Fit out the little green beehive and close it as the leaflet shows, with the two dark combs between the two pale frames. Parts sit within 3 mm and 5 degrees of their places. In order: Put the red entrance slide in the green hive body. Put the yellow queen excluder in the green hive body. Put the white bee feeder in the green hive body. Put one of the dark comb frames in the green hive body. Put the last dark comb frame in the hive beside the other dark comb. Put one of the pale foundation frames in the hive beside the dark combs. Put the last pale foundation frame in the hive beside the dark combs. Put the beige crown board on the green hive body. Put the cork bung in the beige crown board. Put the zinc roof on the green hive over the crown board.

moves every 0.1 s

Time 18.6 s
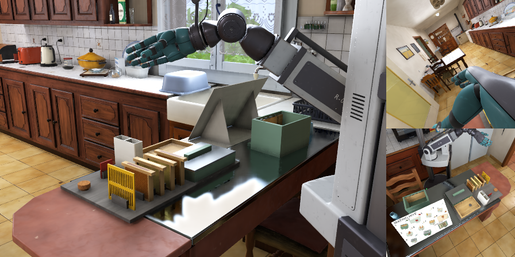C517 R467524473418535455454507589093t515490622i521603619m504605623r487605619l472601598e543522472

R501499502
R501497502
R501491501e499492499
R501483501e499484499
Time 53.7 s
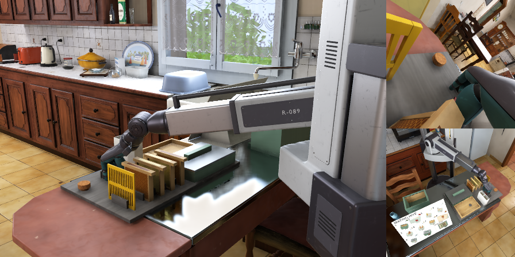C517 R434633536503599512404499529027t514515621i515579623m506536586r492532578l482532570e484579517

hold
Rt501500501
hold
hold
Rt502500500
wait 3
Rt502500500
hold
hold
R500496500497506499500t502492500i500507499
R500493500494513498500t502491500
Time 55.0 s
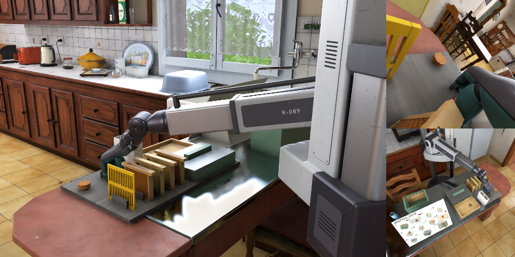C517 R434633536504599511405500531029t516514622i515580623m506536586r492532578l482532570e483578517

R500494500492520497500t500493500
R501496501491526495500t499498500
R502497502491529495500t499501500
R503497504492530495500
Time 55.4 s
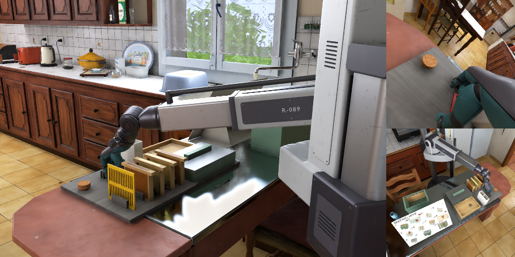C517 R435631535510599495421511561038t516508622i515586622m506536586r492532578l482532570e477574516

R503497506495531496500
R503497507497532497500
R503496508499532497500
R504495508501533498500
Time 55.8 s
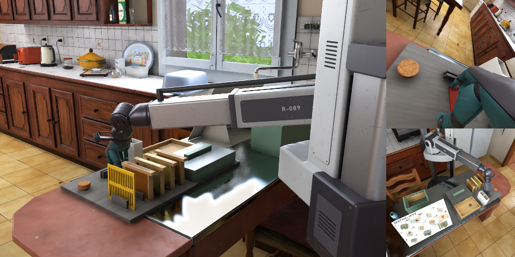C517 R436630537510598484457518588037t515509622i515586622m506536586r492532578l482532570e470572515

R504494509503532499500
R505494511504532500500
R505494512506531500500
R505494511507531500500
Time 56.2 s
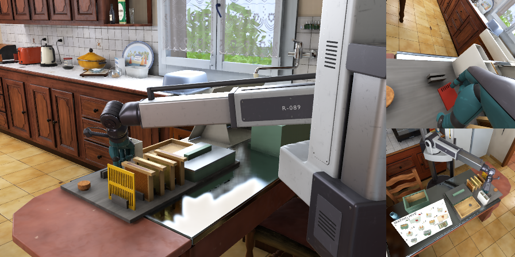C517 R437628541503599486501514599037t515509622i515586622m506536586r492532578l482532570e463571514

R505495510508528501500
R506497509509525501500
R506501507507519500500
R505503505505513499500
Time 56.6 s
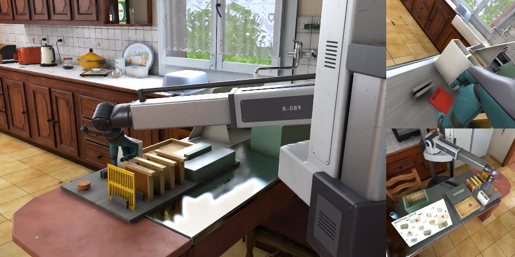C517 R439626545498600497537503593037t515509622i515586622m506536586r492532578l482532570e458573512

R503503503503507499500
hold
R501500501500500500500
hold
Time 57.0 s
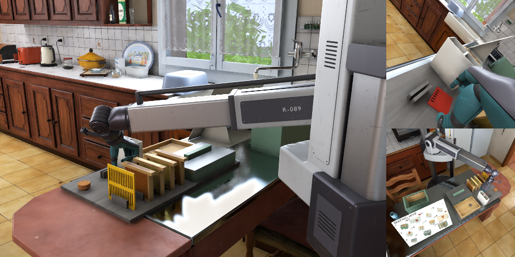C517 R440627545499600500542500591037t515509622i515586622m506536586r492532578l482532570e456574512

R501500502
R501506501
R501513501
R501515500
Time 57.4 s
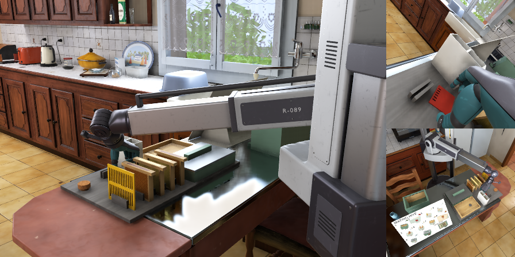C517 R440631546499600500542500591037t515509622i515586622m506536586r492532578l482532570e456577512

R501514500
R499508496
R497503492
R496501490
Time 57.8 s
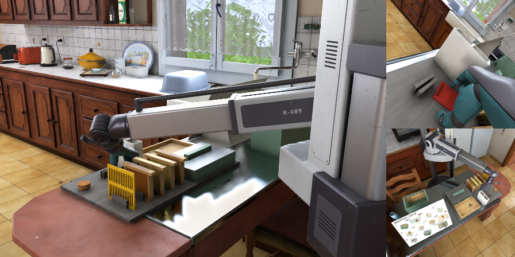C517 R439633543499600500542500591033t516514621i515586622m506536586r492532578l482532570e456580511

R495501489
R494501489t499494501
R495501489t499493501
R496501489t499492501
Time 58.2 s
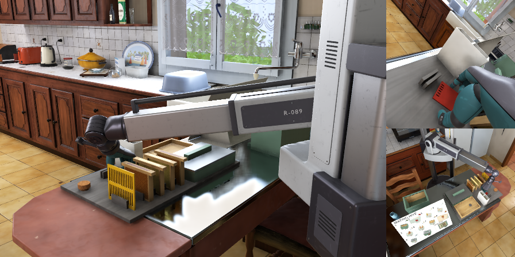C517 R437633539499600500542501591033t516514622i515586622m506536586r492532578l482532570e454580507

R496500490t499491500
R498495495t499490500
R501490501500500499500
R503488505t500499500
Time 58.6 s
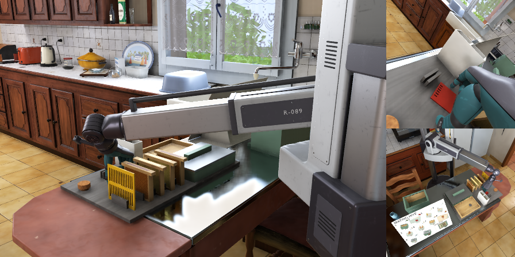C517 R436632537499600500542500591042t515505622i515586622m506536586r492532578l482532570e453578505

R502489505t500504500
R501493504
R501497502
hold
hold
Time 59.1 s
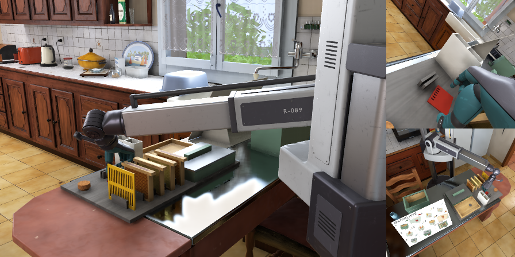C517 R437629538500600500542500591038t515508622i515586622m506536586r492532578l482532570e453575506

hold
Rt500499500i500502500
Rt500493501i500508499
Rt500486500i500514497
Rt500484500i500514497
Rt500488499i500510497
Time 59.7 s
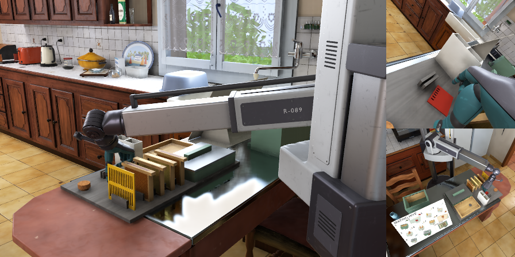C517 R437629538500600500542500591059t515494622i515600619m506536586r492532578l482532570e453575506

hold
hold
hold
Rt500502500i500498500
Rt500506500i500495501
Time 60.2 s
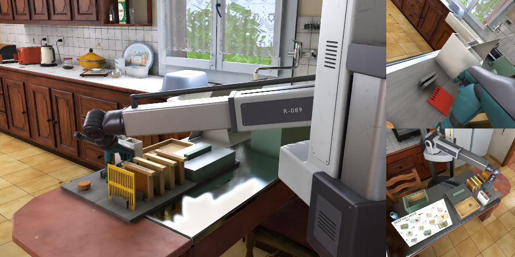C517 R437629538500600500542500591063t515492622i515602619m506536586r492532578l482532570e453575506

Rt500509500i500493502
Rt500511500i500491503
Rt501510498i500491501
Rt500511490i500489494
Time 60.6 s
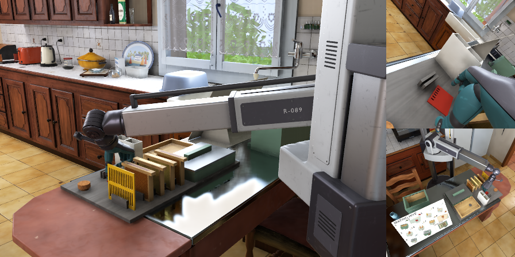C517 R437629538500600500542500591047t515503622i515593621m506536586r492532578l482532570e453575506

Rt500511487i500489488
Rt500509488i500495493
Ri500496493
Rt500502499i500498500
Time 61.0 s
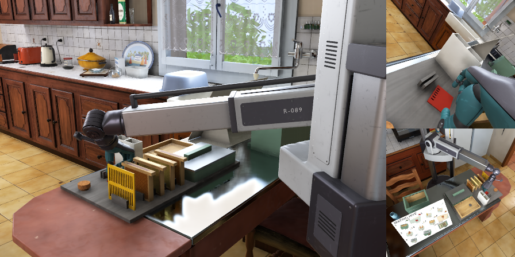C517 R437629538500600500542500591030t515515608i515583611m506536586r492532578l482532570e453575506

Rt500507498i501490497m500499498r500499497l501500498
Rt500500499i500498496m500500501r500500499l500501500
Rt500502499i500498499m500500499
Rt500497500i500503497m500501501
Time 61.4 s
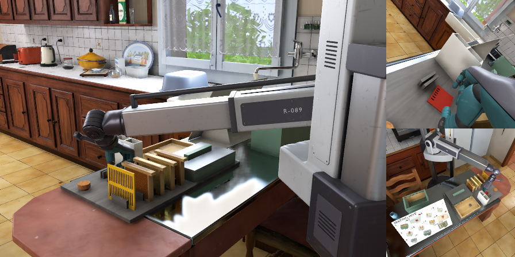C517 R437629538500600500542500591025t515517607i516579609m506536586r492532578l482532570e453575506

Rl500500501
hold
hold
R502507502499502500500
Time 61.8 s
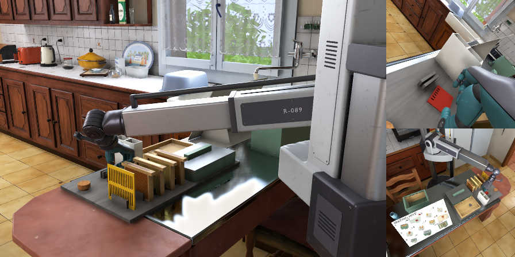C517 R437629538500600500542500591028t515516607i516580607m506537586r492532578l482532570e453575506

R504513503499503500500
R504515503500503500500
R502514502
R501513501
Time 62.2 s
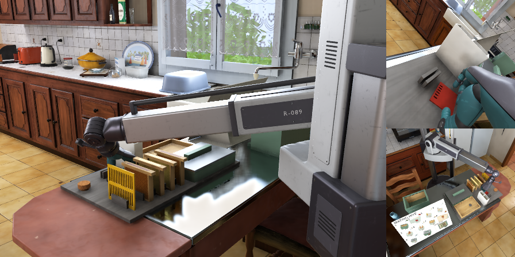C517 R438635539500600500545500589028t515516607i516580607m506537586r492532578l482532570e453581507

R501510501
R501506501
hold
hold
Rt501504499i501497499
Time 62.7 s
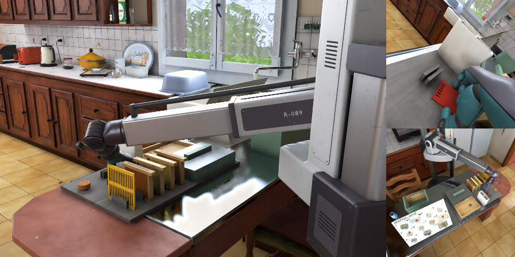C517 R438637539500600500545501589028t515516607i516580607m506537586r492532578l482532570e453583507

Rt501505498i501495498
hold
Rt501500500i499501500
Rt500502500i500499500m500499499r500499499l501500499
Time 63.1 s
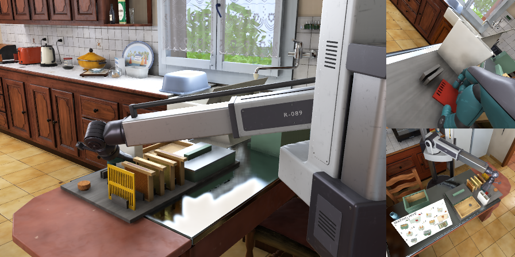C517 R438637539500600500545500589023t516519606i516577605m506536586r492531578l482532570e453583507

Rt500503500i500498500m500498496r500499496l501499496
Rt500506499i500495499l502499496
Rm500498496r500499496l502499496
Rm500498496r500499496l502500496
Rm500499496r500499496l501499496
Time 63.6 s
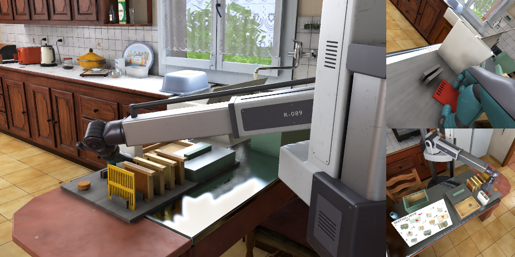C517 R438637539500600500545500589020t516520606i516576605m506534582r492530574l483531565e453583507

Rm500499496r500499496l501499496
R501499501m501499496r500499496l500500497
R501496501m501499496r500499496
R501493501
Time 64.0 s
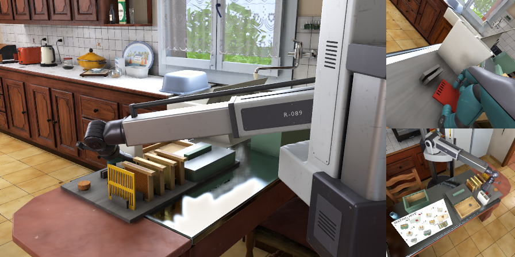C517 R438637539500600500545500589019t516520606i516576605m507533576r492529569l483531560e453583507

R500490501i501496499m500500497r500500496l500500499
R500490501
R500490501
R501492501
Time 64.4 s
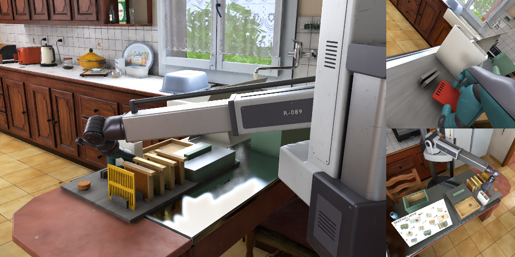C517 R438633539500600500545500589019t516520606i517576605m507533574r492529567l483531559e453579507

R501495501
hold
hold
hold
R498489502500500502500
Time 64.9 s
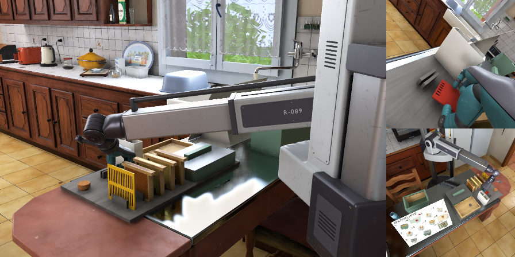C517 R438632539500600500545500589019t516520606i517576605m507533574r492529566l483531559e453578507

R496477504500499504500
R495468506500496506500
R495466508499494506500
R497465511499490507500
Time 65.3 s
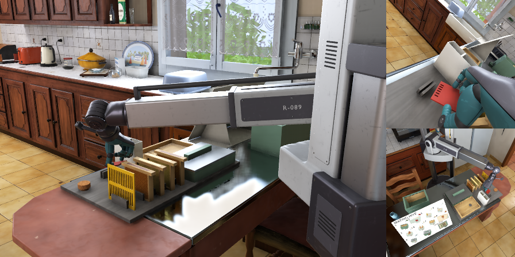C517 R436621540493600499541504591019t516520606i517576605m507533574r492529566l483531559e456568508

R499466514499486507500
R503471515499483507500
R505476516500482505500
R508480518501481504500
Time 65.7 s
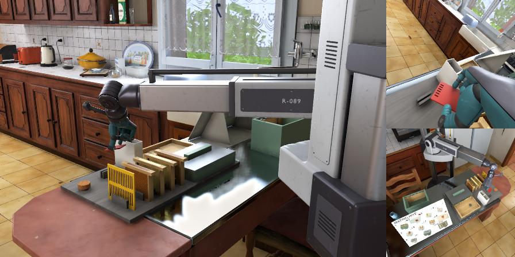C517 R436608546485599496519507598019t516520606i517576605m507533574r492529566l483531559e466557513

R511484518502481503500
R514488519503481503500
R516490519504481502500
R519493520504481500500
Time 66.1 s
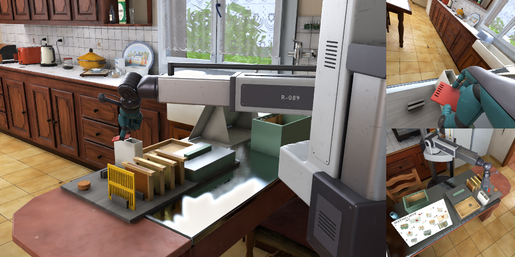C517 R441603553483598495491503600019t516520606i517576605m507533574r492529566l483531559e479553520

R521497520505482499500
R521501518505484498500
R521505516505486498500
R517509511503490498500
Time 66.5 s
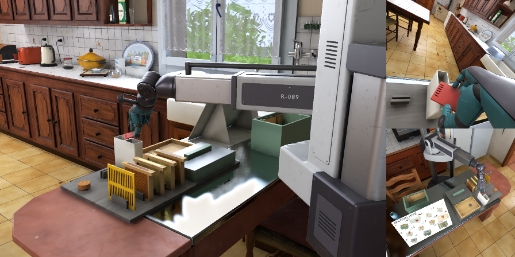C517 R449603561487599499467497594019t516520606i517576605m507533574r492529566l483531559e492555526

R513511507502494498500
R506508504
R503503503500499499500
hold
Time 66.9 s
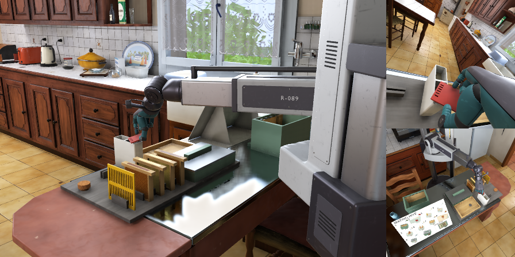C517 R453606562489599500462496592019t516520606i517576605m507533574r492529566l483531559e495557527

hold
R501502501499500502500
R501504501498501504500
R501505501498501506500
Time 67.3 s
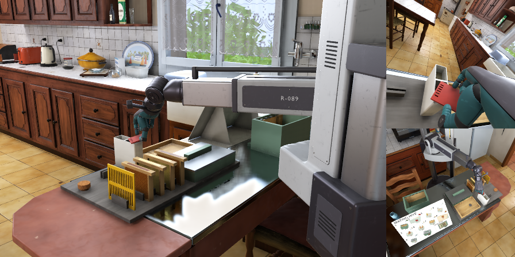C517 R453607562487599498462496592019t516520606i517576605m507533574r492529566l483531559e496558528

R501505501498500506500
R501505501498500505500
R501505500498500504500
hold
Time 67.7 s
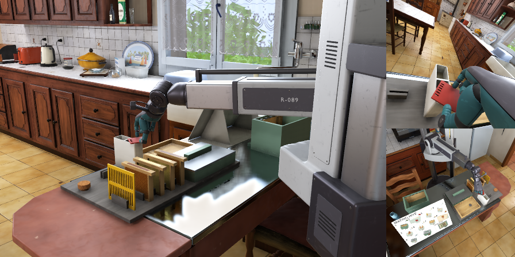C517 R452609562479598496463496593019t516520606i517577605m507533574r492529566l483531559e499561529

hold
Rt501504499i500495498m500500499r500501498
hold
Rt501503500i500496499r500500498
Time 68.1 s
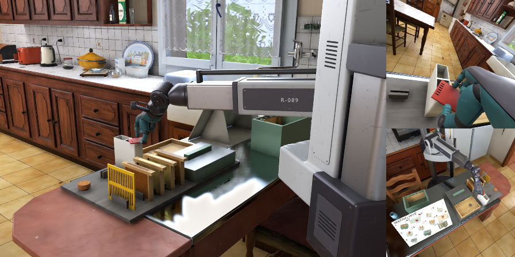C517 R452609562479598496462496593019t517520606i516577605m507533573r492529566l483531559e499561529

Rt500501500i501499500r500499500
Rt499500500i500501500m500500501r500499501
Rt499499500
Ri500502500
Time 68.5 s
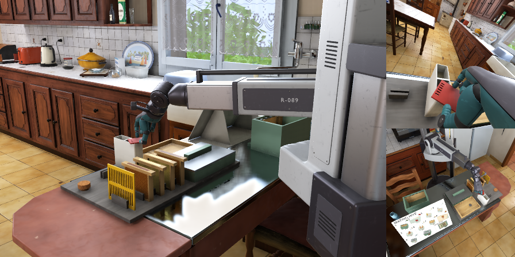C517 R452609562479598496462496593020t517520606i517577605m507533573r493529567l483531559e499561529

Rt499498501i500502500
Rt499496502i499504503
Rt499495502m500501506r499500503l500500504
Rm499502508l500501508
Rm499502508
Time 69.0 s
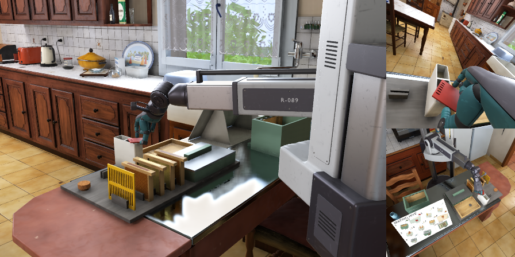C517 R452609562479598496462496593027t516515608i516581608m507533578r492529570l482530562e499561528

Rr500501503l500501505
Rr500501502
Rr500501502
hold
hold
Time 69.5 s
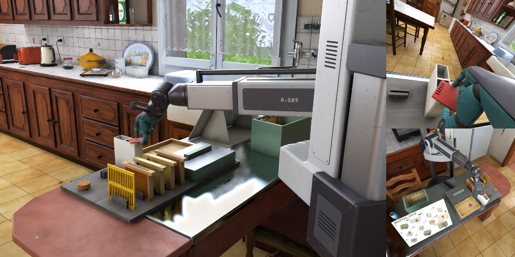C517 R452609562479598496462496593029t515515608i516582608m506535583r492530574l482531566e499561528

R501497502
R501494502
R501488501m500500501r500500501l500500501
R500483501m500501503r500501502l500501502
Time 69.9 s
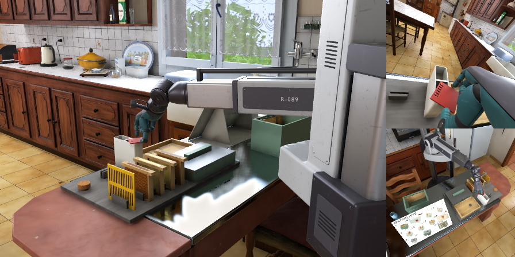C517 R453607562479598496462496593029t515515608i516582608m506535583r492530574l482531567e499559529

R500481501t500499500r499501503
R500483501m500501503l500501502
R501490501m500501502l500501502
Rr500500501
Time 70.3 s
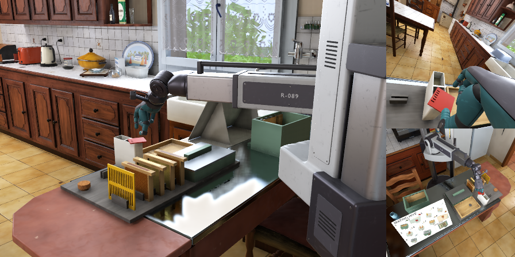C517 R452600562479598496462496593030t515514608i516582608m506536586r491531577l481532569e499553529

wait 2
Ri500501502
Rt501496505i499506507
Rt503488511i499514511l501500501
Rt501481513i500518509
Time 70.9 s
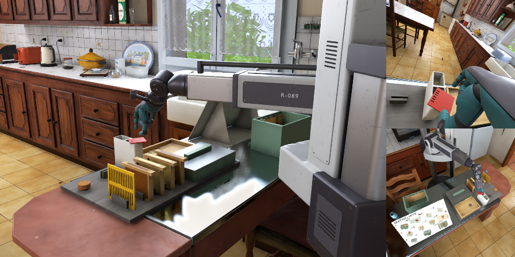C517 R452600562479598496462496593037t517510613i515588615m506536587r491531578l482533570e499553529

Rt497481509i501514504
Rt498488504i501508500
Rt501494501
Rt501498500
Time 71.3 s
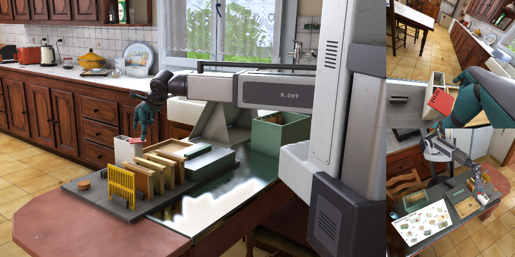C517 R452600562479598496462496593063t516491622i515603619m506536587r491531578l482532570e499553529

Rt499499500i500501500
R500494501500500501500t498503500i500497501
R497483501500499503500t499507500i500494502
R497478495495495507500t500510500i500491503
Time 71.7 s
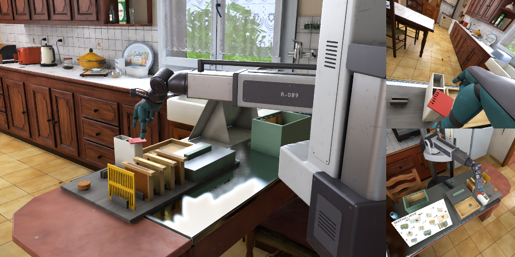C517 R452597562477597496462495592060t515493622i515600620m506536587r491531578l482532570e500551529

R500481483488489510500t500510499i500490502
R504491473482484514500t500510499i500490502
R508502468479482516500t500504500i500497501
R511509470479484519500t500504500i500499500
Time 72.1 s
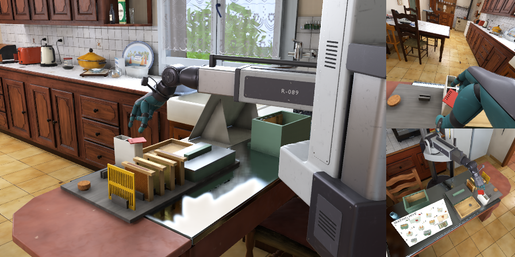C517 R452593551464588470445506583043t515505622i515589622m506536587r491531578l482532570e510550532

R512510474479486522500i500498500
R513509484480491524500
R514507496481496527500t500502500
R516507510483502528500
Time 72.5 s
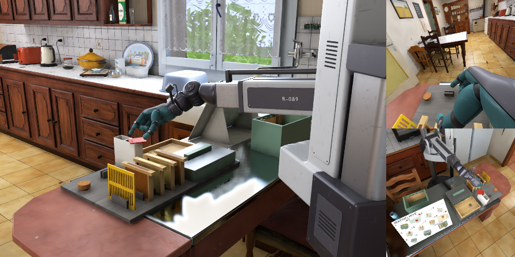C517 R456596542444561443432505573040t515507622i515588622m506536587r491531578l482532570e524564537

R518509524485509527500
R519513536487515525500
R519519544489519521500
R517524546490520517500
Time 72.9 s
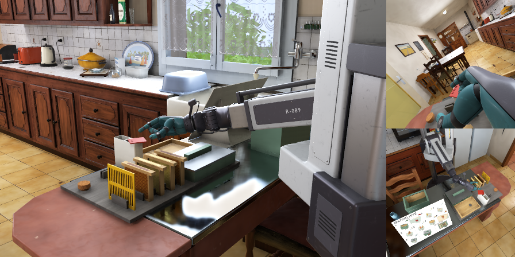C517 R462599555419527448445497584039t515508622i516588622m506536587r491531578l482532570e536583542

R514526541491519513500
R506523529493515508500
R495518513496509505500
R490510502498504502500
